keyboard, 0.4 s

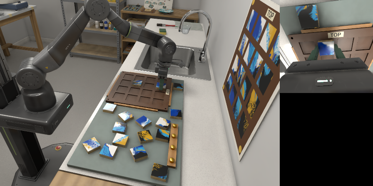R 148 594 923, -1 100 0, -20 0 -98, 51. Base. Camera 642, 3 58 82, 100 -5 0

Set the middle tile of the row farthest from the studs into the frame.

> f5 w1 x11
